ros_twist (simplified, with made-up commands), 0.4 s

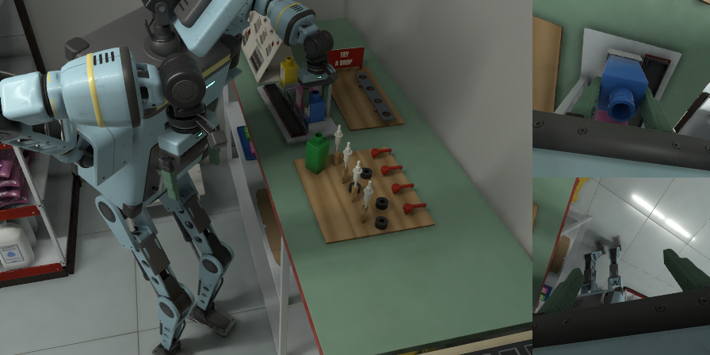R 356 -244 429, 0 0 -100, 0 -100 0, 110. L 205 514 120, 1 -1 -100, -62 -79 0, 51. Base. Camera 888 -787 1091, -42 62 -67, 83 56 0

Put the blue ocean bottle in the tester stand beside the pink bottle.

right_twist: {linear: {x: 0.000, y: 0.000, z: 0.000}, angular: {x: 0.00, y: 0.00, z: 0.00}}
right_gripper: {position: 0.110}
left_twist: {linear: {x: -0.001, y: 0.000, z: -0.023}, angular: {x: 0.00, y: 0.00, z: 0.00}}
left_gripper: {position: 0.042}
cmd_vel: {linear: {x: 0.000, y: 0.000}, angular: {z: 0.000}}
